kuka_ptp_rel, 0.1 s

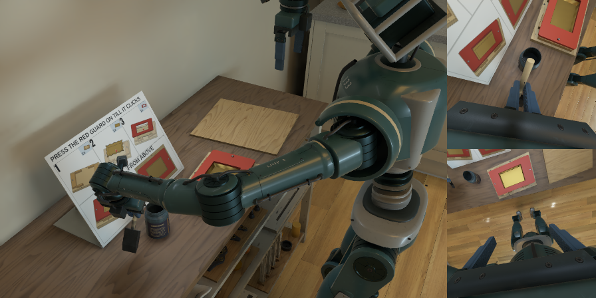R joints 134 13 -84 96 -46 98 -90, 288 18 499, 0 0 -100, 0 -100 0, 110. L joints 79 58 -93 63 119 -70 -80, 539 385 149, 10 -45 -89, -97 -23 1, 10. Torso joints 482. Base. Camera -108 1074 999, 40 -71 -58, -87 -49 0

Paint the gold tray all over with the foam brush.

L: PTP_REL {A1 -1.07, A2 0.08, A3 1.91, A4 -1.40, A5 3.35, A6 -0.90, A7 -2.12}
L: GRIP(0.0)
